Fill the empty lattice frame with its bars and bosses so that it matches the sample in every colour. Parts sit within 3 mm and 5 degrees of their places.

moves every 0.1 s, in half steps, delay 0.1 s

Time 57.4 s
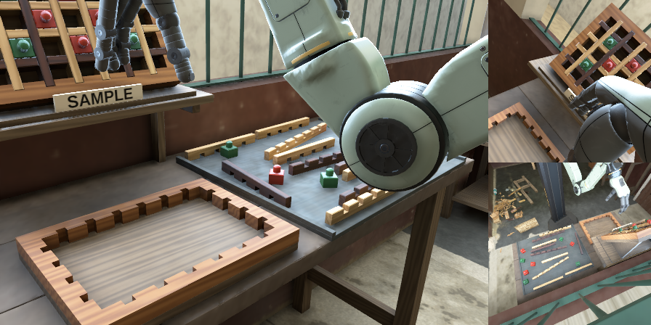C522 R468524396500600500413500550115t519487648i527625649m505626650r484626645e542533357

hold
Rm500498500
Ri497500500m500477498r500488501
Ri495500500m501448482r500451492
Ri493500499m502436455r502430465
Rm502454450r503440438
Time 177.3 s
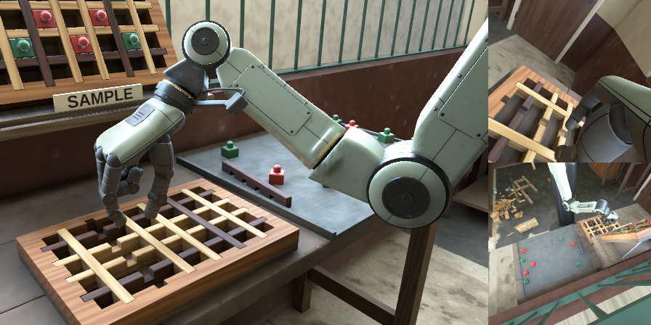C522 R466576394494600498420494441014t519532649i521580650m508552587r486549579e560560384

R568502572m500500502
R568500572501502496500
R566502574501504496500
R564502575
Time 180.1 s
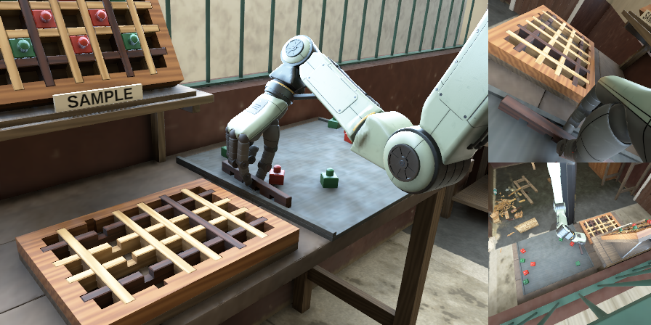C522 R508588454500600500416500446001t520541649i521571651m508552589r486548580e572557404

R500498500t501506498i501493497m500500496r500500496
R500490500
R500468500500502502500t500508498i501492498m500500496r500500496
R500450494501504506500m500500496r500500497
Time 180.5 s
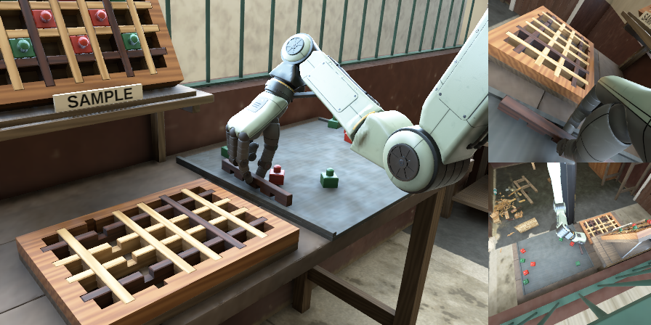C522 R508585454500600501415500447001t520541649i521570650m508552585r486548575e572557405

R494448468498506509500m500500496r500500497
R484454438496504509500t501507498m500500496r500501497
R472470421496496507500
R462488415493490504500m500500497r500501497
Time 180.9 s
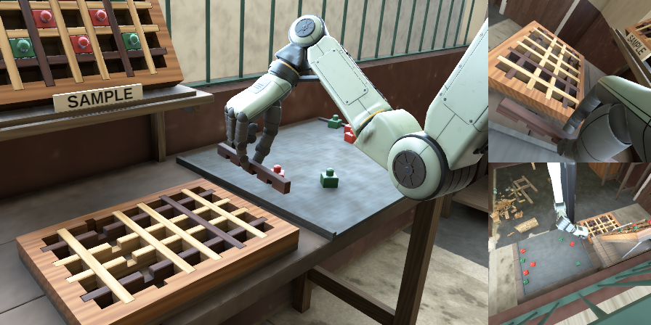C522 R504575442493600499415494448000t519542649i521570651m508552581r486549572e573559399

R454498415492490502500
R448500418493492506500m500501498r500501498
R445500421492494508500
R444502424492496508500
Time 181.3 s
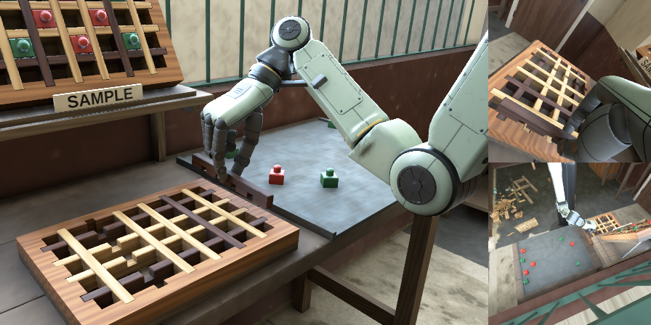C522 R493575424490599494418489443001t519542649i521570651m508553578r486550569e571561392

R440502426494498510500
R436500427494498510500
R435500430492496510500
R433502430492496510500
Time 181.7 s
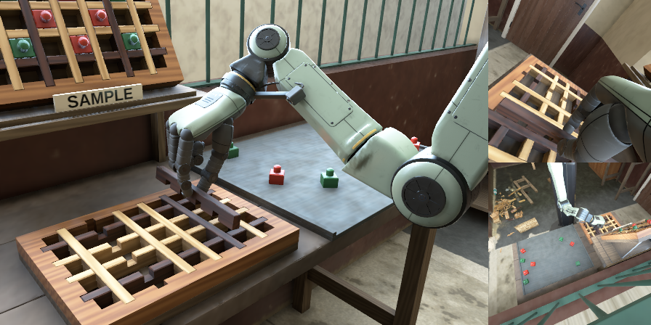C522 R479575407485598489421481442001t519542649i521570651m508553578r486550569e569562387

R433502430492496510500
R435500430492498510500
R439504431494498510500
R445508436494498510500
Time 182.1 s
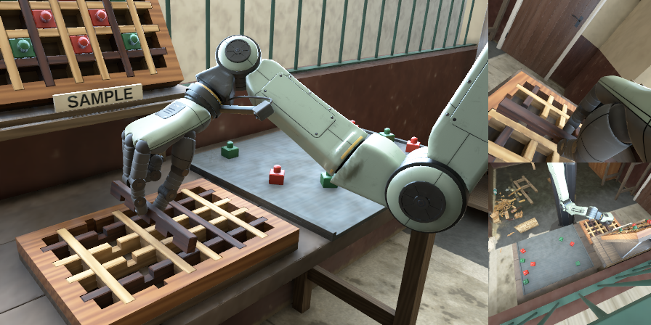C522 R464576391479597484424474441001t519542649i521570651m508553578r486550569e565561383

R459514451494498508500
R476518469
R488512486499500504500
R497504497
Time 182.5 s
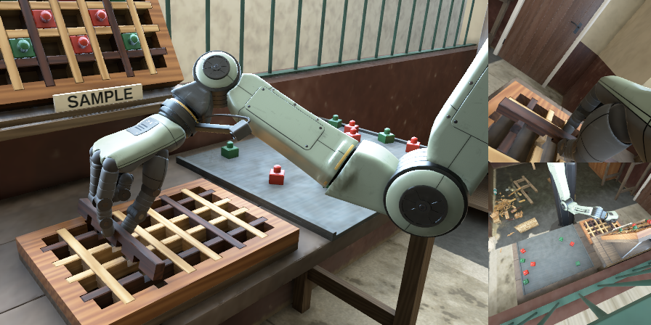C522 R458578383476595482425470441001t519542649i521570651m508553578r486550569e564561381

hold
hold
R505510505496502501500
R510520508494502501500
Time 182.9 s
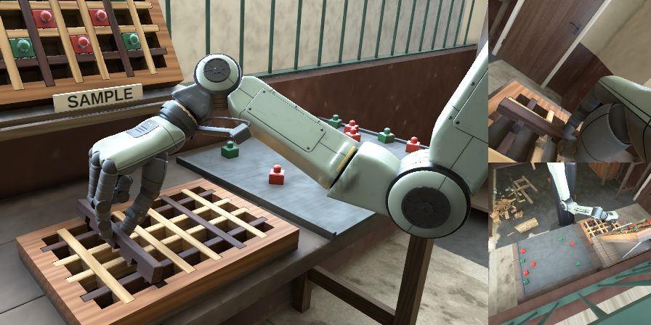C522 R458579383475595481425469442001t519542649i521570651m508553578r486550569e565562381

R509516504
R508504498
R506504499498500499500
R503508503499500494500
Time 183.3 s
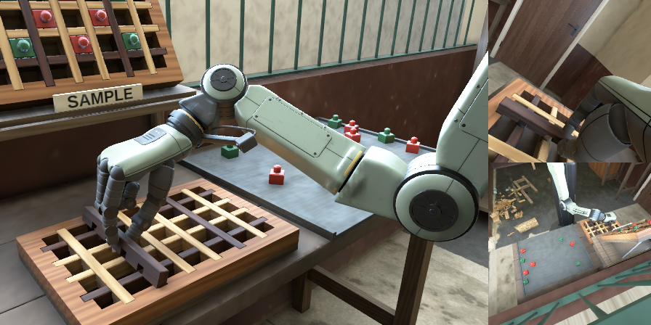C522 R460582384475594479425467443001t519542649i521570651m508553578r486550569e567562381

R500508502509500485500
R495506497521500476500
R490504492526500471500
R487504491524500473500
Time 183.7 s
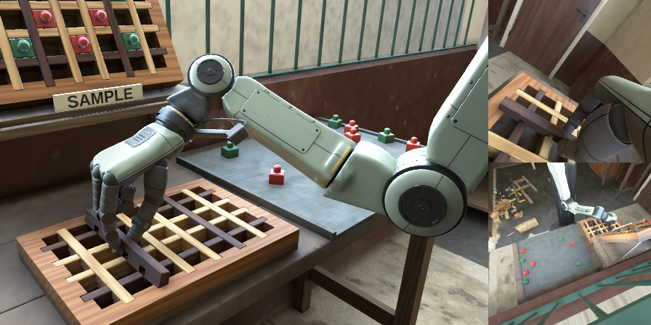C522 R459583384490599491421487440001t519542648i521570651m508553578r486550569e560560381

R493500496515500484500
Rt503507499
hold
R500498500
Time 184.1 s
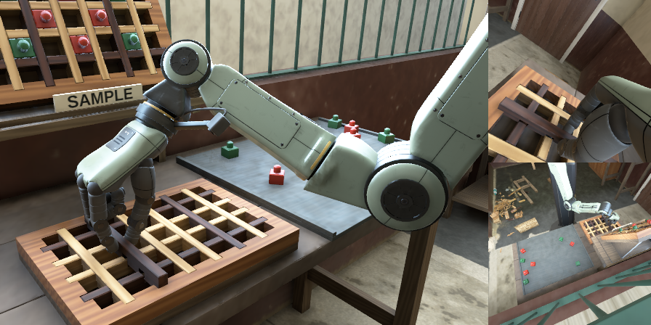C522 R459583384498600497421496439001t519542649i521570651m508553578r486550569e556559381

R500502500t502509497i501491497
R500510498501500498500t503514495i503486495
R500516498503500495500t503517494i503482493m500500499r500501499
R500518498503500497500
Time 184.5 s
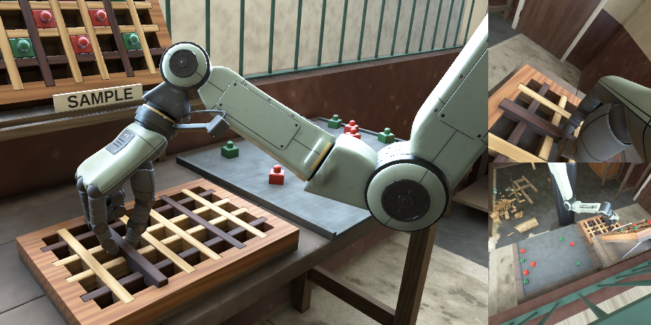C522 R459585383499600498421498439000t519543648i522570650m508553578r486551569e556559381

R500518500m500501498r500501499
R500510500i503483494
hold
hold
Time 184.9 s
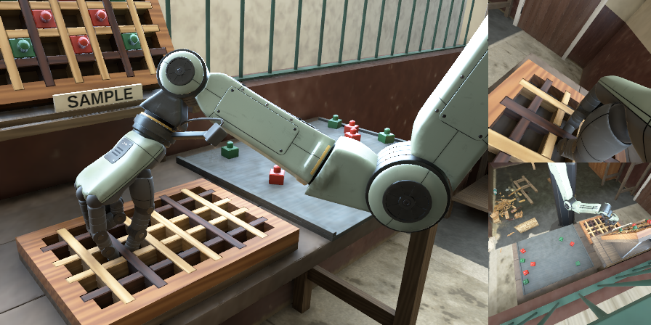C522 R459587383500600499421499439000t519543648i522570650m508554576r486552568e556559380

Rt501508498i501491498
R500500500t499500500i499500500
Rt500499500
Ri500500499
R500498500t500499499i500501499
R500492500t500499500
R500468500t500495500i499505500m500500501r500500501
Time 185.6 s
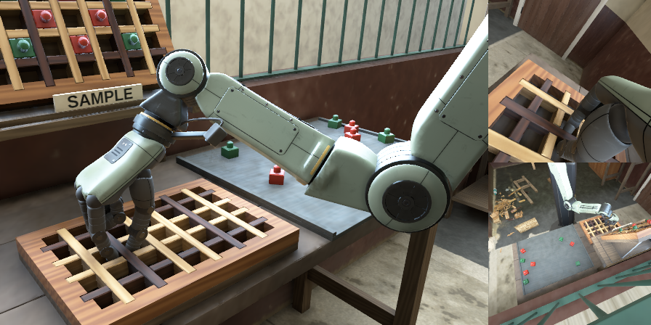C522 R459587383500600499421499439004t519540648i521572650m508554576r486552568e556559380

R500446500t500493500i499508500m500501504r500498505
R500442500t500495500i499506500m500498508r500499506
R500452500m500496507r500499506
R500472500m499498507r500499506
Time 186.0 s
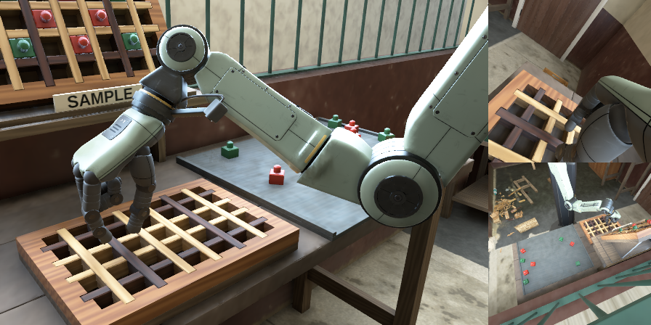C522 R459576383499600499421499439013t519534648i520579650m509553582r486550573e552557382

Rm499500506r500498505
R500500500
Rr500499502
hold
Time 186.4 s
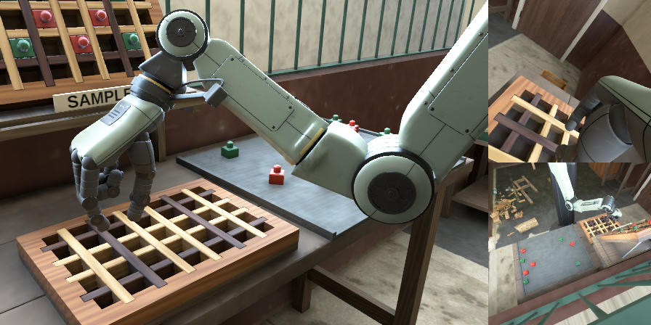C522 R459574383500600499421499439013t519534649i520579650m508552589r486548579e552557382

Rt500495501i500507501m500500505
Rt500481503i500521503m499502523
Rt500465501i506534501m498526549
Rt501462498i507534498m497565553
Rt501472496i509525496m500562534
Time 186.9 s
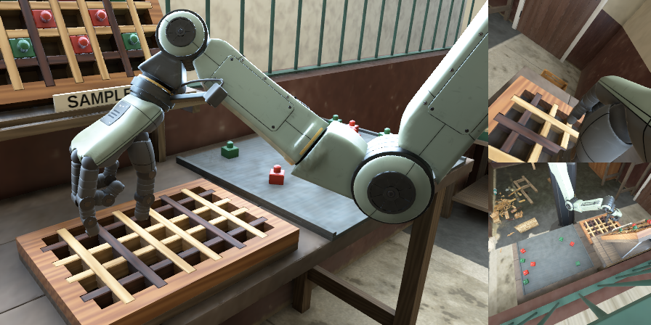C522 R459574383500600499421499439057t519508651i523607652m506564628r486548580e552557382

Rt501485497m502542510
Rm503520501
Rm502510500
Rm501506500
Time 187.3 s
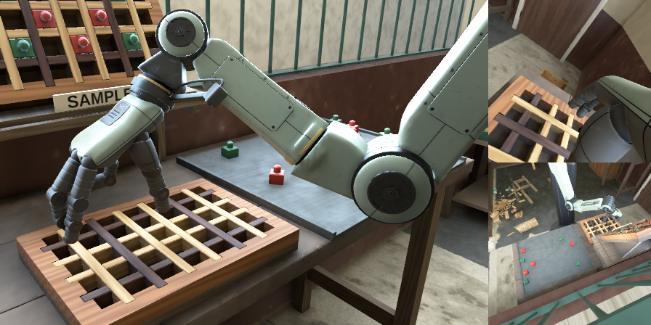C522 R459574383500600499421499439115t520487647i530625649m508623650r486548580e552557382

hold
hold
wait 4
R515500519500504500500t500507501i500494501m500498500
R531500540500508500500t500511501i500491501m500494500
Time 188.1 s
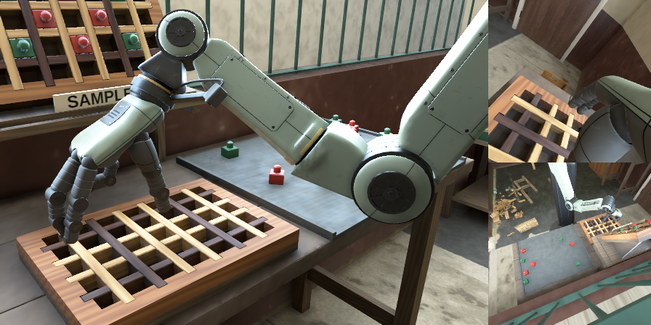C522 R459574384500600499420499440115t520487647i530625649m508626650r486548580e553557382

R546502559498510500500t499513501i500489501m500491500
R557502570500514500500t499511500i501490500m500489500
R563502577500516500500t500510500i501490500m500489500
R563502579502514500500t500511500i500489500m500489500
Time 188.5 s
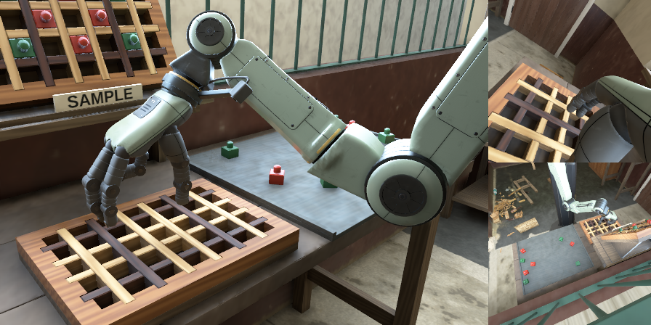C522 R470574398499600499415498448091t519503649i531611650m508615650r486548580e562560385

R561504579501514498500t500511500i500489500m500489500
R561504579501516498500t500511500i500489500m500489500
R564504581501516498500t500510500i500489500m500489500
R564502581501516498500t500510500i500489500m500489500
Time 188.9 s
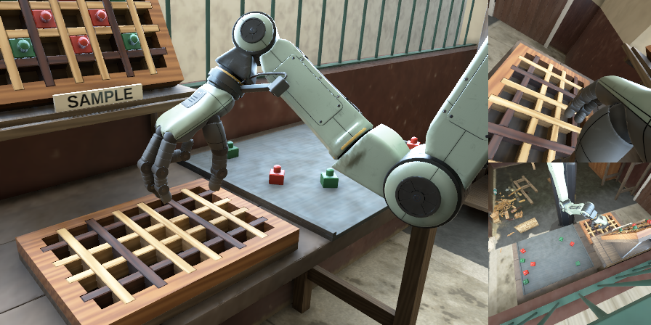C522 R484575415499600499409498458064t519516649i531597650m508601650r486548580e569562388

R563504579501516498500t500509500i500489500m500489500
R561504579501514498500t500509500i500489500m500489500
R562502581502514500500t500509500i500494500m500490500
R562502581502516500500t500502500i500496500m500495500
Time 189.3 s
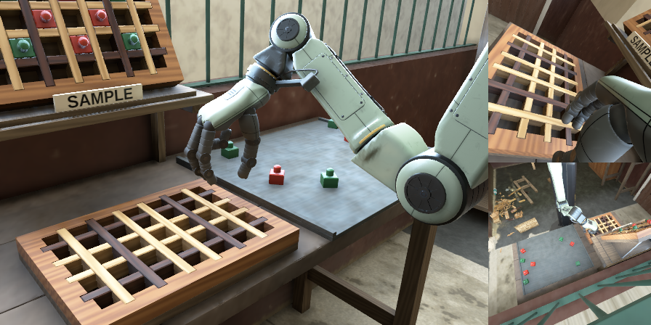C522 R498576433499600499405499469039t519527649i531583650m508587650r486548580e574562392

R563504579501516498500t500503500i500498500m500495500
R563504579501516498500i500497499m500499499
R561506577501516498500t501507499i499496499m500496499r500501498
R556508573501514498500t500502500i499500500m500499500r500501500
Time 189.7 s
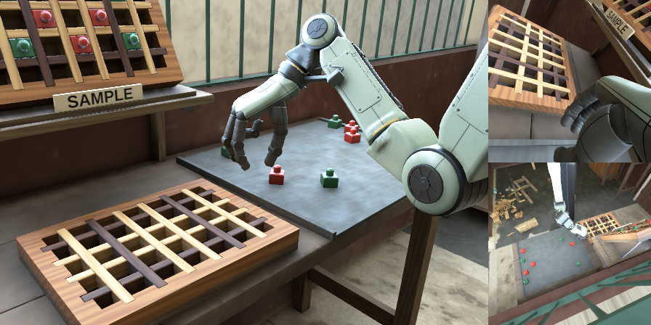C522 R512577451499600499402499481030t519531649i531579650m508581649r486548580e578561397

R543510555501510498500t500503499i500499500m500498500
R528512538501506498500t500498500i501502500m500501500r500500501
R513508519502504500500i501501500
hold
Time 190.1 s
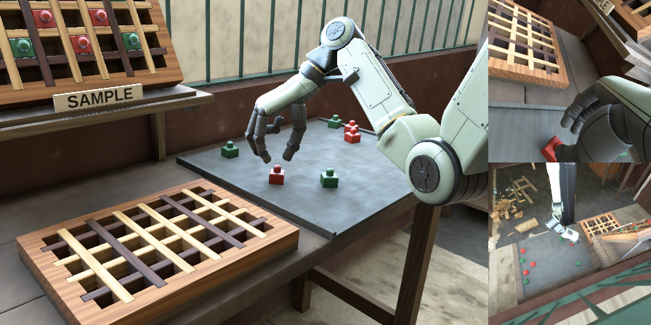C522 R521579462499600499401499488027t520533648i531579649m508580649r486549580e580560400

hold
hold
hold
R503516497500500498500t500502500i500497500m500498500
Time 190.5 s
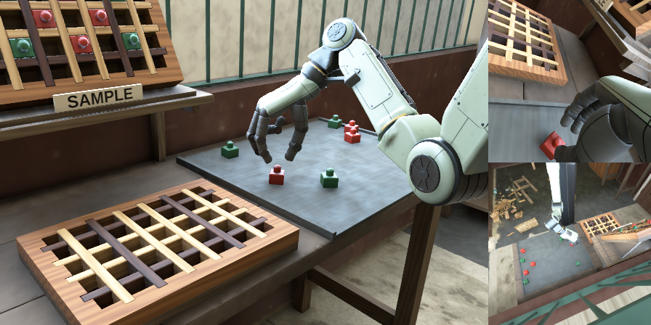C522 R521579462499600500401499488029t520532648i531580650m508581649r486549580e580560400

R505530497t500504500i500496500m500496500
R504526499i500496500
R500516502500500500500t500503500i500496500m500496500
R500510500t500503500i500496500m500496500
